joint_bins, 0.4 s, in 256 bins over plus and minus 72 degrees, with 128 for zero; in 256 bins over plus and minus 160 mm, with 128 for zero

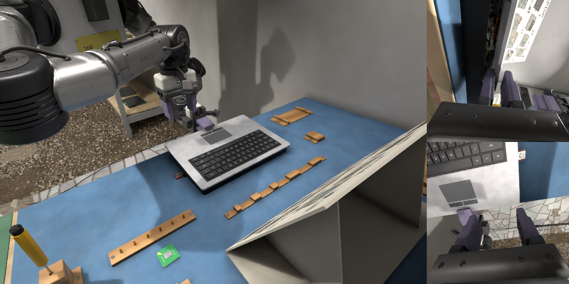R joints 74 43 -83 125 78 -93 122, 405 -150 152, 0 0 -100, -65 -76 0, 59. L joints 36 26 -85 107 -50 -40 2, 447 -56 44, 76 -65 -8, 6 -5 100, 14. Torso joints 295. Base. Camera 659 -672 406, -26 80 -54, 96 26 -7

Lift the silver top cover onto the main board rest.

128 128 128 128 128 128 128 160 128 128 128 128 128 128 128 0 128 128 128 128
